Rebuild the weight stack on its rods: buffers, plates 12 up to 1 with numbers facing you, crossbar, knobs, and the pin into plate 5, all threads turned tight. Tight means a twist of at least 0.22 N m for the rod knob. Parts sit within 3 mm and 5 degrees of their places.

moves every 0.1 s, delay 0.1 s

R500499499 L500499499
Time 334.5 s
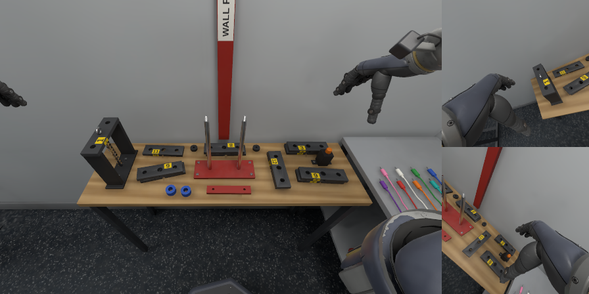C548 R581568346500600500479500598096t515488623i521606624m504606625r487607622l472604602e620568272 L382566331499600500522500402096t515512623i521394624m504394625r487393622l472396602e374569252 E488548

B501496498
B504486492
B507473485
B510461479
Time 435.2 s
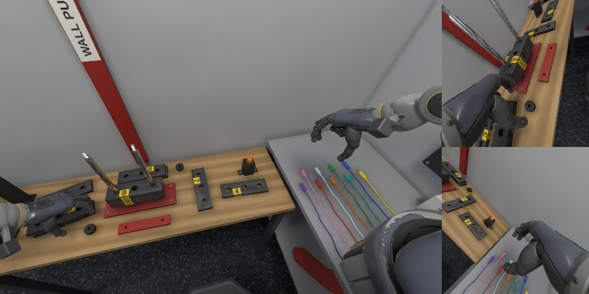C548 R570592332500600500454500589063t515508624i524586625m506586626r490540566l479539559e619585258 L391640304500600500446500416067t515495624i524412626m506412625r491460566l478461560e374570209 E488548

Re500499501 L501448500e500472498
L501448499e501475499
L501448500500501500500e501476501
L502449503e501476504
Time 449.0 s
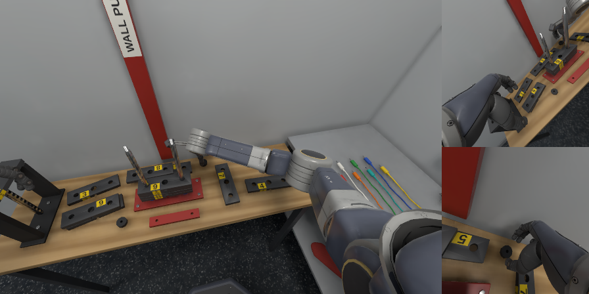C548 R481653373500600500505500600046t515517624i523578625m506578625r490540566l478539560e554599317 L391592293500600500495500400067t515495624i524412626m506412625r491460566l478461560e382553190 E488548

R502514499
R501513499
R501510500
R501505500
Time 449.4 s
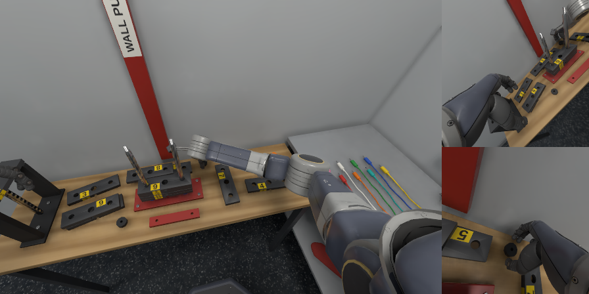C548 R481659373500600500505500600046t515517624i523578625m506578625r490540566l478539560e554601316 L391592293500600500495500400067t515495624i524412626m506412625r491460566l478461560e382553190 E488548

hold
R501500499
hold
Rt500504501i500496501m500495500
R501499499t500512501i500489501m500488500
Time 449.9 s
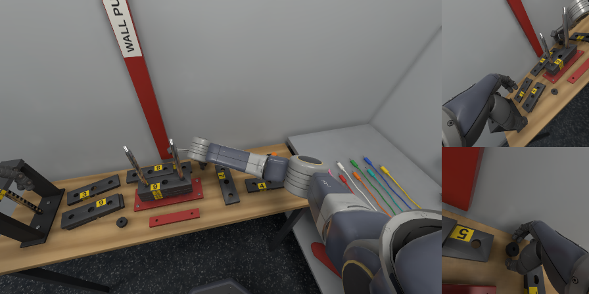C548 R481660373500600500505500600044t515517624i523577625m506576625r490540566l478539560e554601316 L391592293500600500495500400067t515495624i524412626m506412625r491460566l478461560e382553190 E488548

Rt500512500i500488500m500488500
Rt500512499i500487499m500488499
Rt500504499i500497499m500499499r500500499l501500499
Rt501512496i499496498m500498497r500500497l501500498
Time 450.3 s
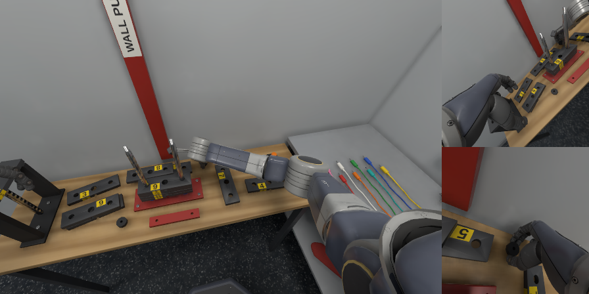C548 R481660373500600500505500600027t515524625i524567626m507566626r490540566l479539560e554601316 L391592293500600500495500400067t515495624i524412626m506412625r491460566l478461560e382553190 E488548

Rt502519494i499494497m499495496l501500497
Ri499492498r500500497
R501498499i499490498m500492498r500500497l501500497
R501494499t501515496r500500497
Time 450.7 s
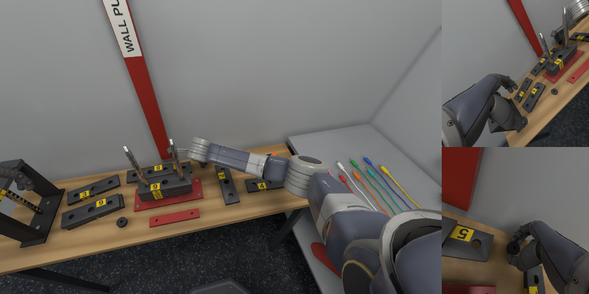C548 R481660373500600500505500600026t515527624i524568625m506568624r490540563l479539557e554601316 L391592293500600500495500400067t515495624i524412626m506412625r491460566l478461560e382553190 E488548

R503488500r500500497l500500498e503493504
R512485502r500500497l500500498
R524485504
R536490506r500501497l500501498
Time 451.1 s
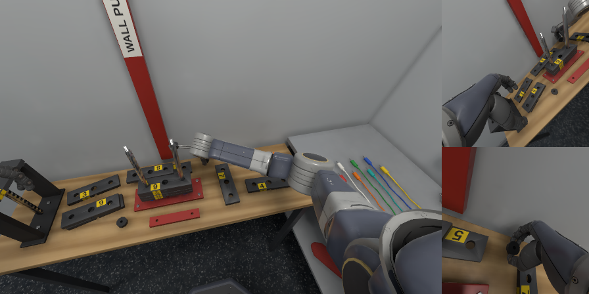C548 R487655374500600500505500600026t515527624i524568626m507567625r490540559l479539553e559600316 L391592293500600500495500400067t515495624i524412626m506412625r491460566l478461560e383553190 E488548

R545495508e534501492
R548498508e536500489
R548499508t502516496r499501499l500501499e534500487
R544502507e529501486
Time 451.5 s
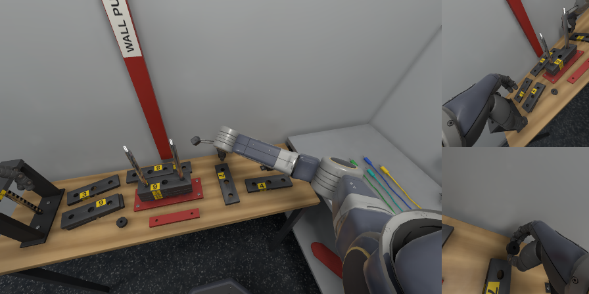C548 R507654378499600500505500600026t515527624i524568626m507567625r490541557l478540552e574600311 L391592293500600500495500400067t515495624i524412626m506412625r491460566l478461560e382553190 E488548

R538506506e523502487
R524511504r500502499l500501499
R511514502
R504512500
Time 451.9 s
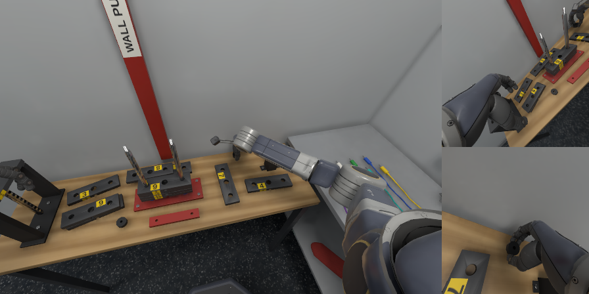C548 R518658380499600500505500600026t515527624i524568626m507567625r490543556l478542551e581602306 L391592293500600500495500400067t515495624i524412626m506412625r491460566l478461560e382553191 E488548

R502508499
R500504500
hold
R501499499
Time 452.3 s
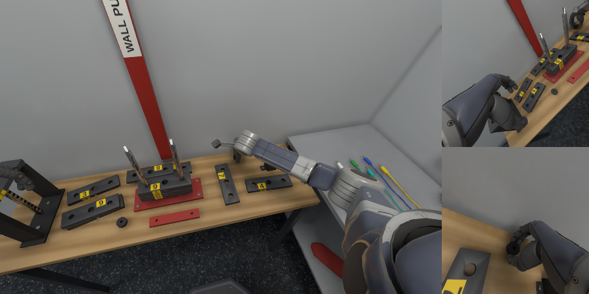C548 R518661380499600500505500600026t515527624i524568626m507567625r490543556l478542551e581603306 L391592293500600500495500400067t515495624i524412626m506412625r491460566l478461560e382553190 E488548

hold
Rt501512497i499493498m499494498
Rt500504499i499498499m500498499
Rt500499500i500501500m500501500
Rt500498500i500502500m500502500
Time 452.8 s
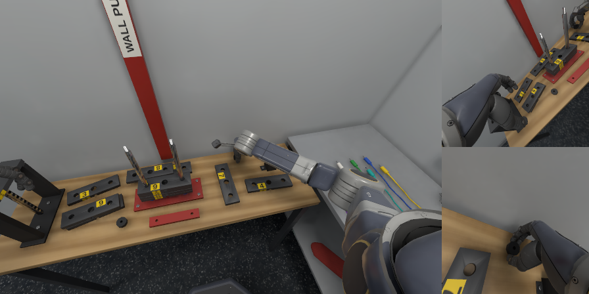C548 R518660380500600500505500600028t515525624i524569625m507568625r490543556l478542551e581603306 L391592293500600500495500400067t515495624i524412626m506412625r491460566l478461560e382553190 E488548

Rt500497500i500503500m500503500
Rt500496500i500504500m500504500
Rt500489500i500511500m500511500r500498504l501498504
Rt500483500i500517500m500517500l500499503
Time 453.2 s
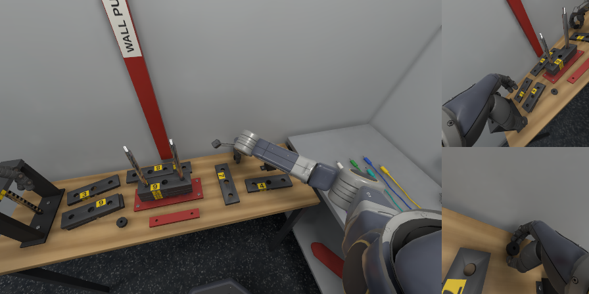C548 R518660380499600500505500600040t515519624i524575626m507574625r490542557l478541552e581603306 L391592293500600500495500400067t515495624i524412626m506412625r491460566l478461560e382553190 E488548

Rm500514500r500498506l501498505
Rr500500504l500499503
Rr500500504
Rl500500502
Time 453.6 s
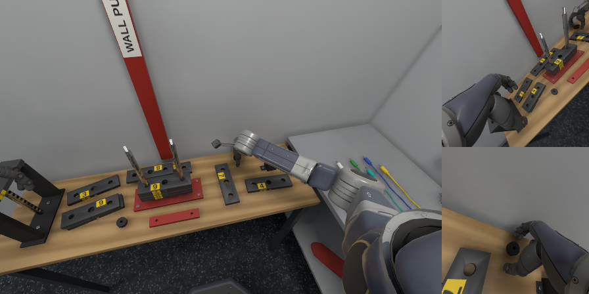C548 R518660380499600500505500600067t515506624i524588625m507588625r490541563l478539556e581603306 L391592293500600500495500400067t515495624i524412626m506412625r491460566l478461560e382553190 E488548

R500498499r500500502
R500489499r500500502l501500502
R499481499501497499500l501500502
R495481498502491499500r500499501
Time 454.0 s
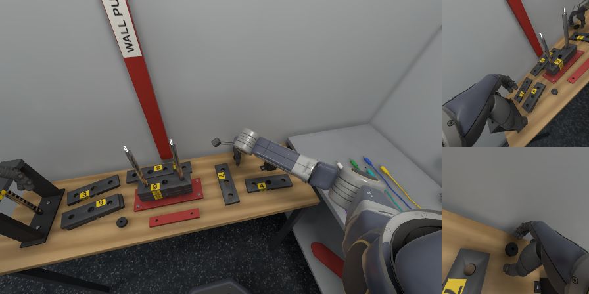C548 R518657380500600500505500600068t515505624i524588625m507588625r490541565l479539558e581602306 L391592293500600500495500400067t515495624i524412626m506412625r491460566l478461560e382553190 E488548

R491487496503485498500e507490503
R489493495504483498500
R488496495504482498500
R487498495503482498500
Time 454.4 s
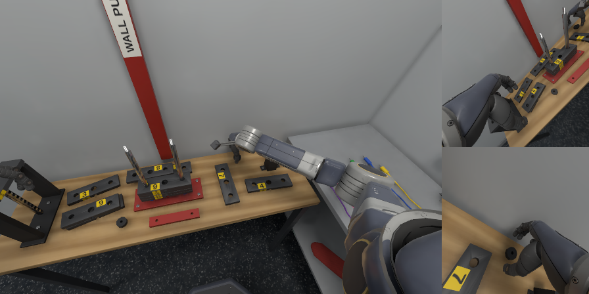C548 R513652379503600506479495598068t515505624i524588625m507588625r490540566l479539559e584598307 L391592293500600500495500400067t515495624i524412626m506412625r491460566l478461560e382553190 E488548

R487499495503482498500
R486499495504482498500e504493502
R485498494504482499500e503491504
R485498494504482499500e502491504
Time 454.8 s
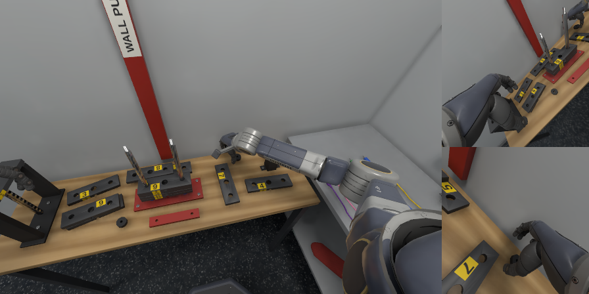C548 R506652377503599512452491587068t515505624i524588625m507588625r490540566l479539559e586595308 L391592293500600500495500400067t515495624i524412626m506412625r491460566l478461560e382553190 E488548

R485498494504482499500
R484498494504482499500
R482498493504482499500
R481497493504482499500
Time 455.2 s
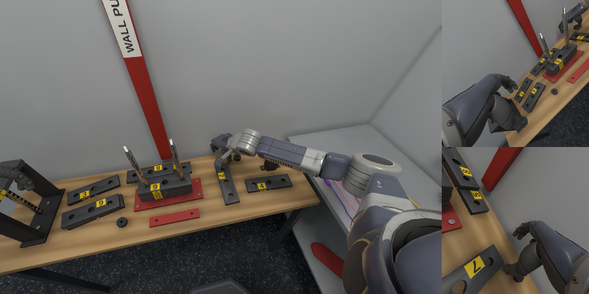C548 R498651375501598519430487570068t515505624i524588625m507588625r490540566l479539559e585592310 L391592293500600500495500400067t515495624i524412626m506412625r491460566l478461560e382553190 E488548

R480498493504482499500
R479497493504482499500e493483512
R478498492504482500500e490482513
R477497492504483500500e488483513
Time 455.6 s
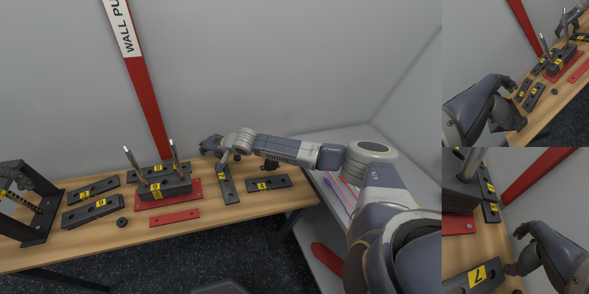C548 R490651372497597524415485550068t515505624i524588625m507588625r490540566l479539559e583587314 L391592293500600500495500400067t515495624i524412626m506412625r491460566l478461560e382553190 E488548

R475497491504483500500
R473497491504482500500
R472497491505482500500
R470497489504482501500
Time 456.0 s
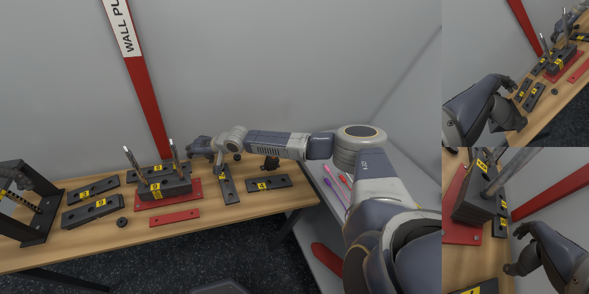C548 R478649369490595529404483524068t515505624i524588625m507588625r490540566l479539559e577580319 L391591293500600500495500400067t515495624i524412626m506412625r491460566l478461560e382553190 E488548

R467497488504482501500
R464496488504482502500
R462496488504481502500e471519501
R461496488505481502500
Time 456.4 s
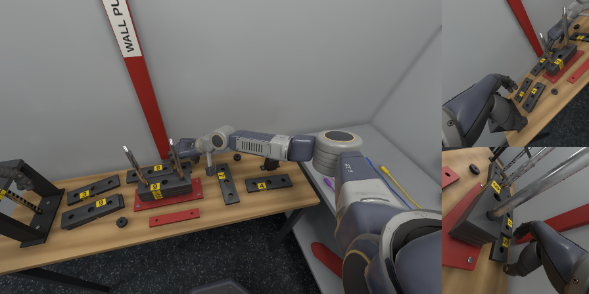C548 R460648364479593530402480492068t515505624i524588625m507588625r490540566l479539559e564587321 L391592293500600500495500400067t515495624i524412626m506412625r491460566l478461560e382553190 E488548

R460496487505482502500
R460496487504482502500
R462496488504483502500e460506499
R470497490503486502500e466501499
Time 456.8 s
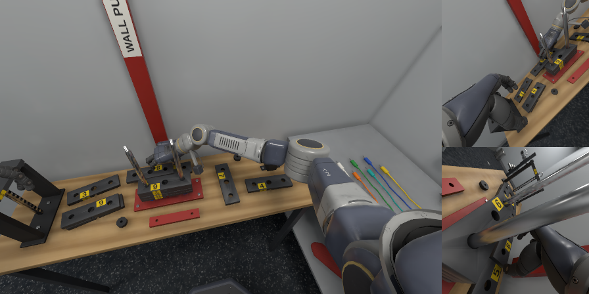C548 R441647358468591528409479465068t515505624i524588625m507588625r490540566l479539559e548592321 L391592293500600500495500400067t515495624i524412626m506412625r491460566l478461560e383553190 E488548

R479496493503490501500
R490497496502495501500
R498498499
hold
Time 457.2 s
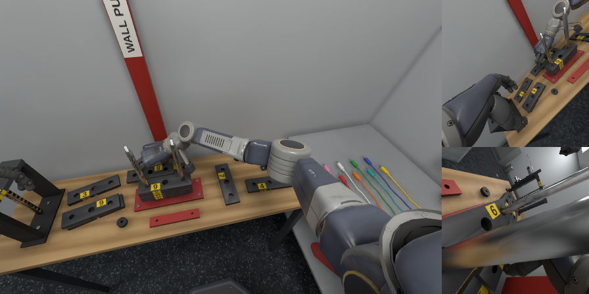C548 R435646357465590527413479456068t515505624i524588625m507588625r490540566l479539559e542592321 L391592293500600500495500400067t515495624i524412626m506412625r491460566l478461560e383553190 E488548

hold
hold
R500506499
R500513499
